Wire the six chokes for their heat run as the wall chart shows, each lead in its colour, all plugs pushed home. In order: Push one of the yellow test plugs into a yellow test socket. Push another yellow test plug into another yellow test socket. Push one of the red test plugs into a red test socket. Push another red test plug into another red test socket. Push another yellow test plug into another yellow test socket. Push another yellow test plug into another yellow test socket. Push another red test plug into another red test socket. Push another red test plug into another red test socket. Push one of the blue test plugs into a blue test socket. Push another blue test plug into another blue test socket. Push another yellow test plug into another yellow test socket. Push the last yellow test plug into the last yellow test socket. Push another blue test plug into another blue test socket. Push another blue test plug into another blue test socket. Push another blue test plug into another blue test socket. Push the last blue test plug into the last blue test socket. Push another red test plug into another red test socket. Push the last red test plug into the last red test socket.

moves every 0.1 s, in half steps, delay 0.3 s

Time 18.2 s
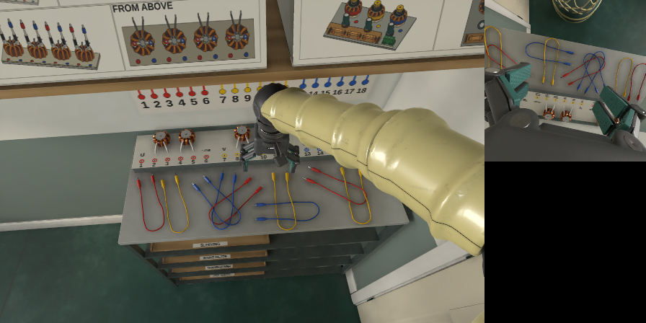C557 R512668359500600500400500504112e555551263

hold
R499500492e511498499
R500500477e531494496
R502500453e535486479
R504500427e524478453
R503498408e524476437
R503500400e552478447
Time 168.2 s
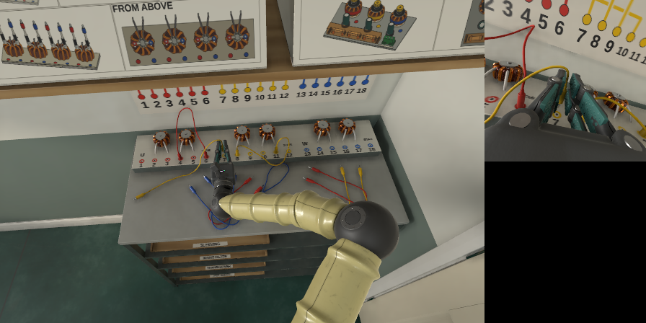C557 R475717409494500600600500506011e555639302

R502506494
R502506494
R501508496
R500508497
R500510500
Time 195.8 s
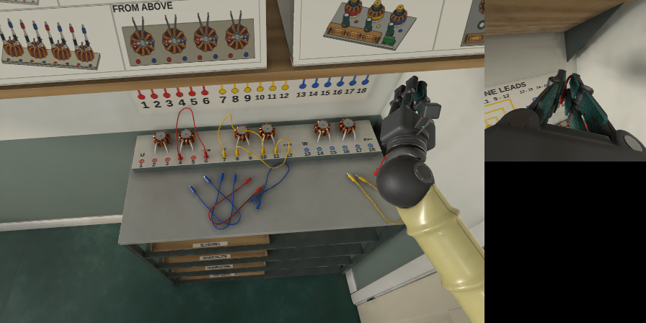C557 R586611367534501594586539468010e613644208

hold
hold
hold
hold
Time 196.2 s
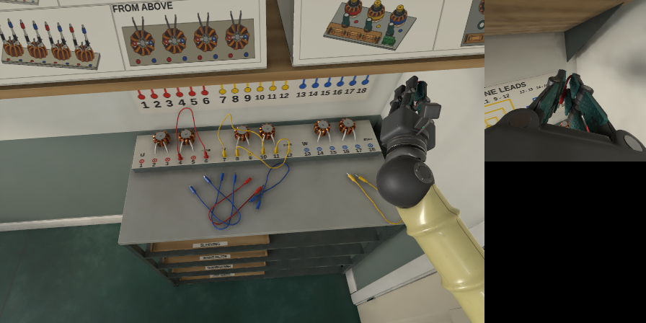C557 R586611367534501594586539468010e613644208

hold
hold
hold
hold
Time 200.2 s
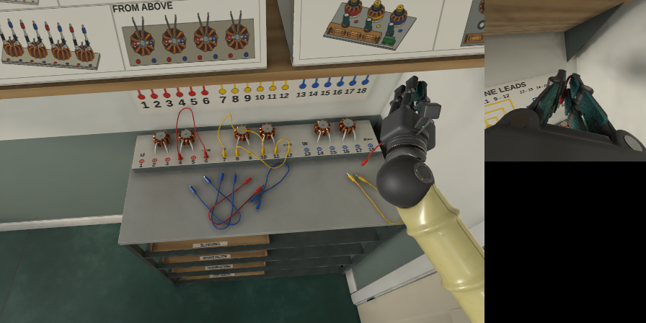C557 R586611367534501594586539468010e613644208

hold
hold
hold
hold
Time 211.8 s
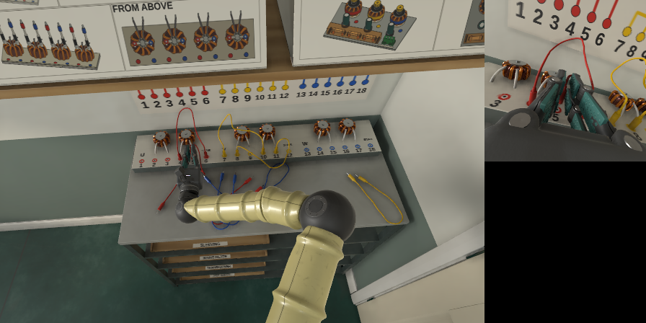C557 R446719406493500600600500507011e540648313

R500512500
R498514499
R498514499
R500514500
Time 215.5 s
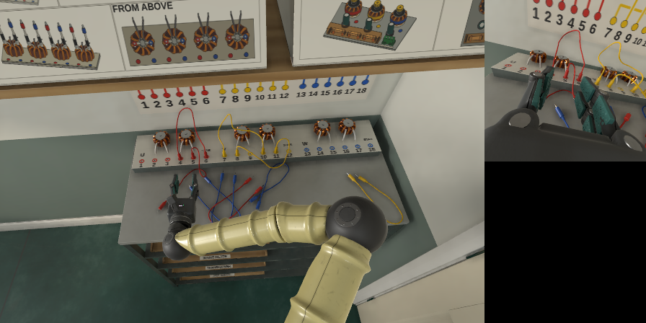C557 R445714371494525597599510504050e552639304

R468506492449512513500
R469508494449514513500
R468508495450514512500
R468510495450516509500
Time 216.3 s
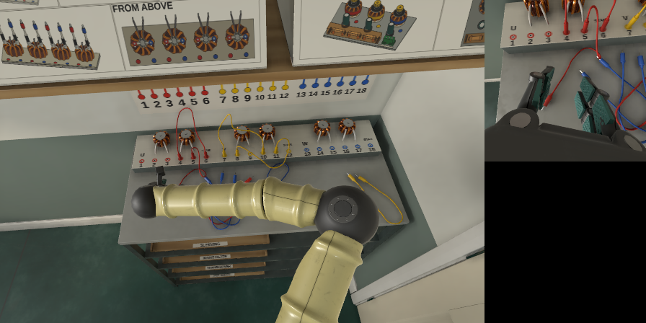C557 R432717367497584554594521473050e543630307

R474524497453518501500
R478534498462514500500
R484540498474510500500
R494536498488506499500
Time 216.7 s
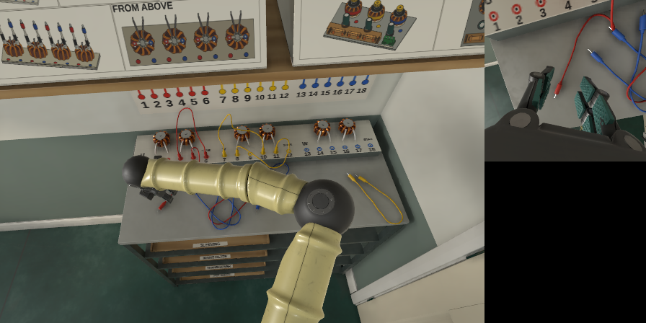C557 R426720366499598520588510454050e534635312

R498524499
R501512498
hold
hold
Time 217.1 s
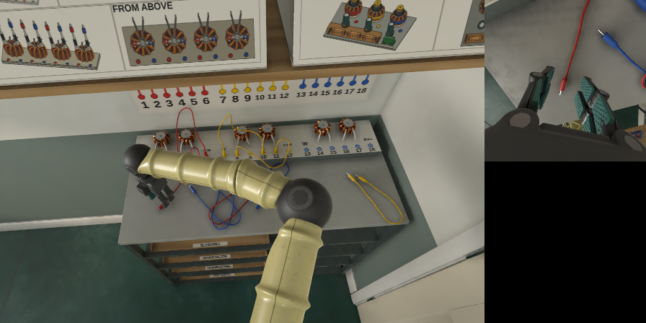C557 R422728366501600499584499446050e527642317

hold
hold
hold
hold
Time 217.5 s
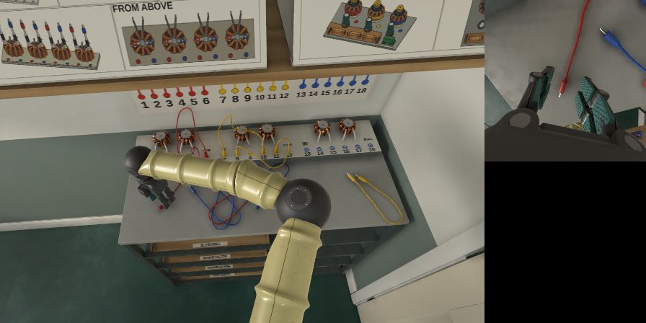C557 R422729365501600499584499446050e527643317

hold
R503520502499500502480
R503538505500500503500
R503538505
R502526501
R498512499
R498504499
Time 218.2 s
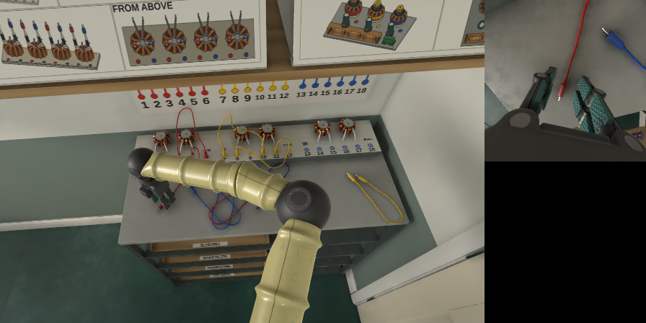C557 R423734366500600499584500446032e528645317

hold
hold
R500504500500500500478
hold
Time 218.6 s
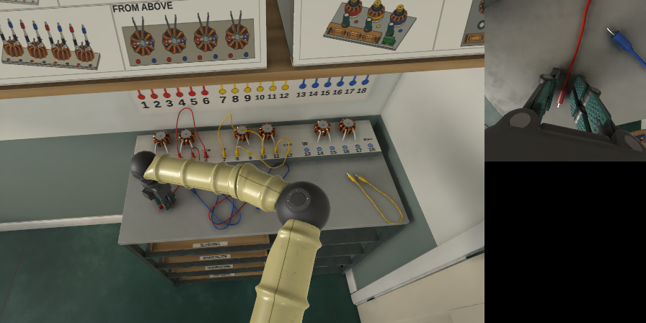C557 R423737366500600500584500446030e528647318

hold
hold
hold
hold
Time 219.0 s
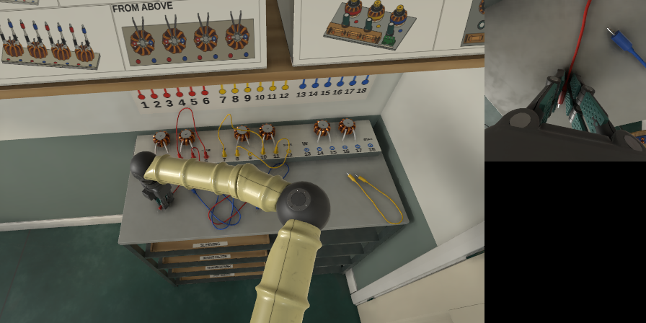C557 R423737366499600500584501446011e528647318

R498492499498498499496
R498474499
R499442502500500500500e506476492
R500408503e510460487
R502394507510498500500e512442481
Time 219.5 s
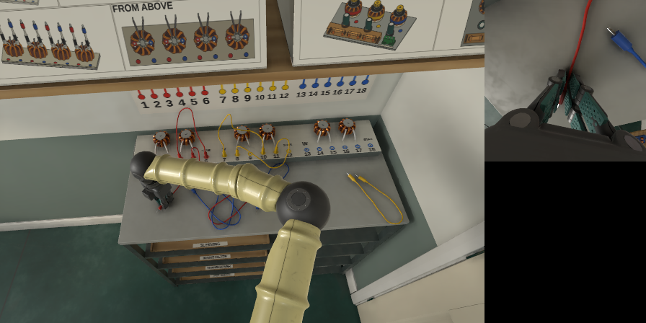C557 R423736366500600500585500447011e528647318

R503400515526492500500e517432475
R508416522541488499500e524434470
R510428526548486500500e529438467
R510440529550486498500e526448470
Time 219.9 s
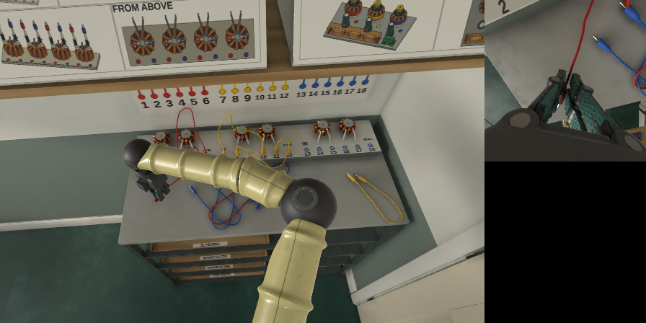C557 R423722367499600501585501447011e530638315

R511444531551486497500e522456472
R511446534552486495500e521460473
R510446536551486494500e516466477
R510446539552486492500e513472480
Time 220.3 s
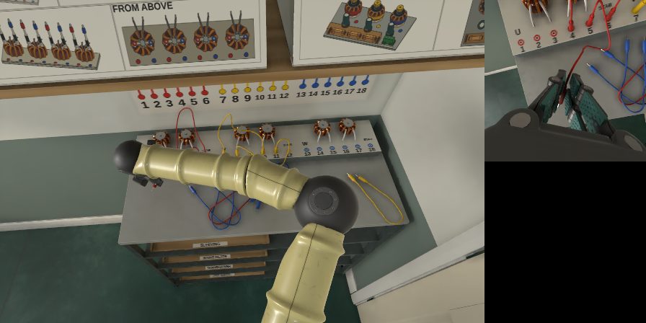C557 R425703373498594535589517459011e535625309

R511450541553488491500e511482486
R510452546553488491500e509492492
R508456547551490490500e504500498
R508460552553492488500
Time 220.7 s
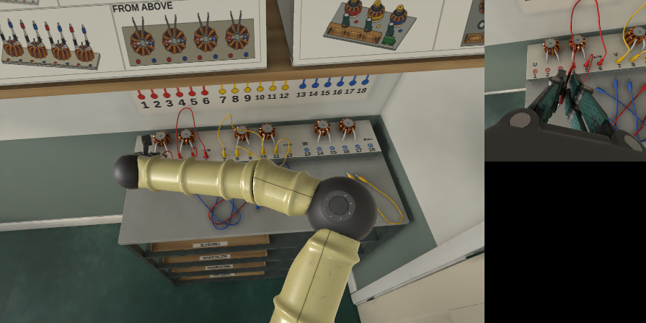C557 R427691381496574567594526477011e539618303

R508464555553492488500
R507470559553494488500
R508478565552496485500
R503488577546496483500
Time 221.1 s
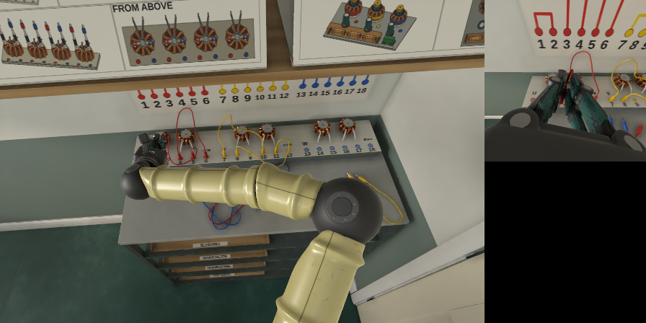C557 R429682389495548587596525492011e540617303

R502500591535496479500
R497520584522498479500
R487540558509500482500
R472560519503500487500e456526527
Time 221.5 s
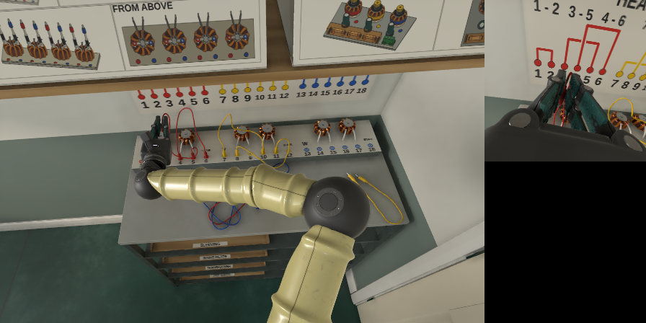C557 R431676402494514599599516504011e537623307

R462576477501500493500e459532526
R459590452
R465602447
R473604456
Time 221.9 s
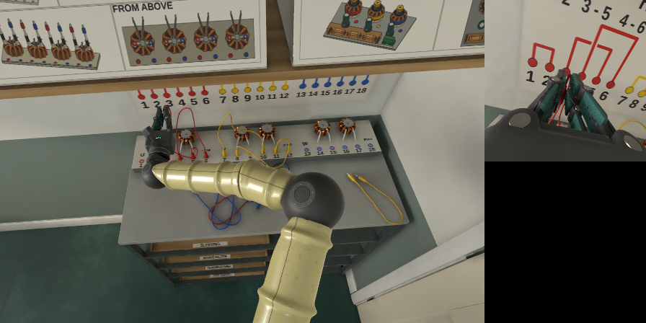C557 R428683417493501600600501507011e528629313

R488598470e478560521
R495580481501500498500
R500554490
R501530496
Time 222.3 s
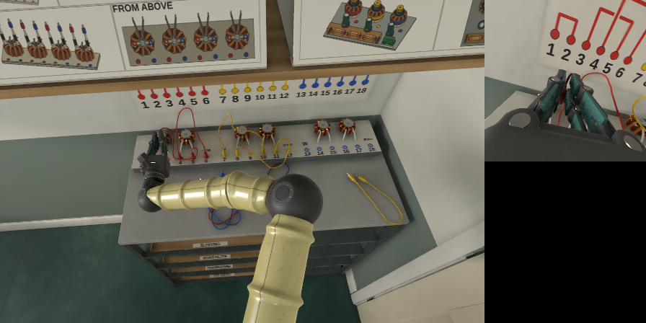C557 R420704407493501600600500507011e522641318

hold
hold
hold
R501500498494500501500
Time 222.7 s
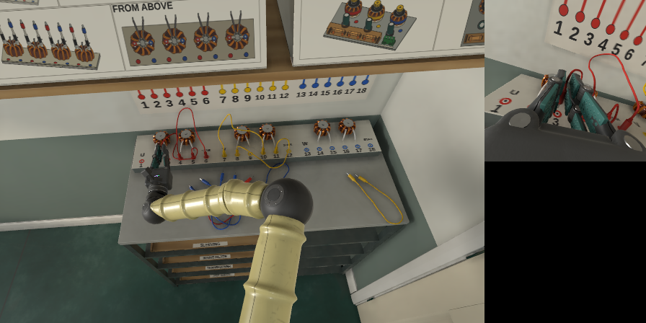C557 R420717404493500600600499507011e519649320

R501498498492500501500
R501496498487500500500
R504498498484500500500
R504498498486500499500
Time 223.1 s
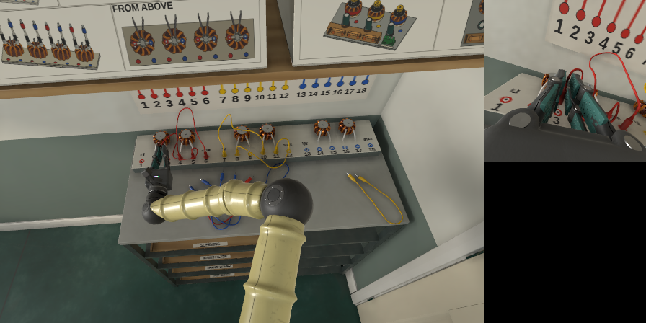C557 R420717404493502600600500507011e520648320

R503498500490500500500
hold
hold
hold
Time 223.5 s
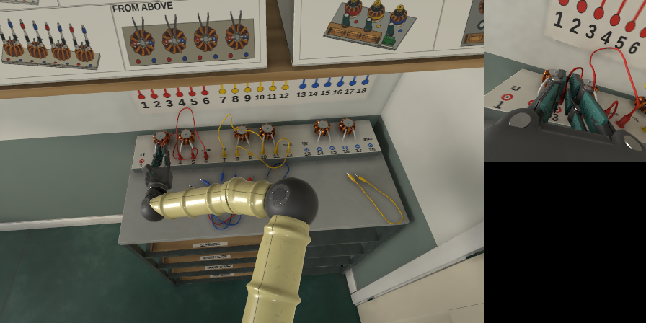C557 R421716404493512599600500507011e522645319

R498500499504500501500
R498500499510500500500
R499500502516502500500
R499500502518502499500
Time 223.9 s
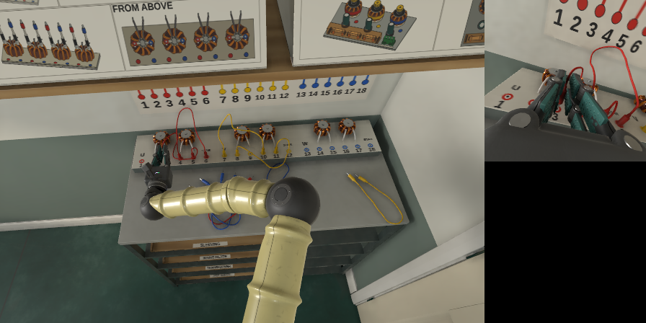C557 R421716404493513599600500507011e522644319

R498500499516500500500
R500500500510500500500
hold
R500500500503500500500
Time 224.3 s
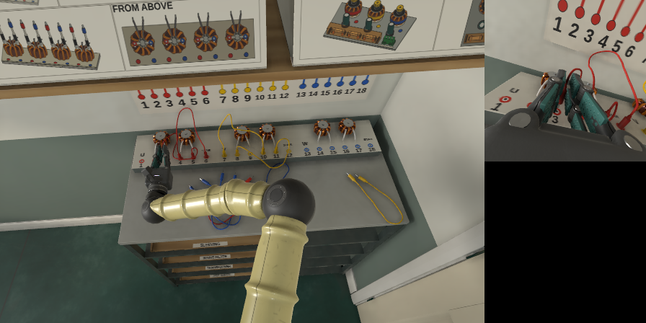C557 R420717404494503600600500506011e520648320

hold
R500500500
hold
hold
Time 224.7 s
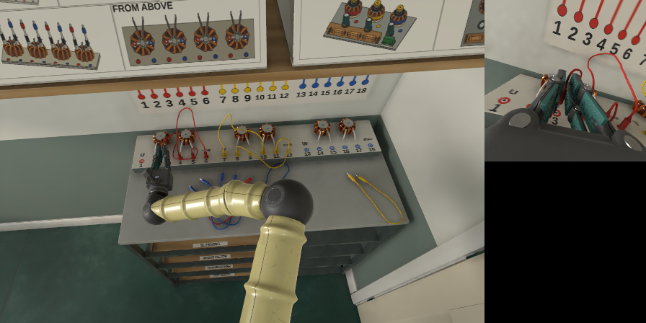C557 R420717404494499600600500506011e520649320

R500500497
R502502494
R503502492
R502502491
R501504493
R500508497
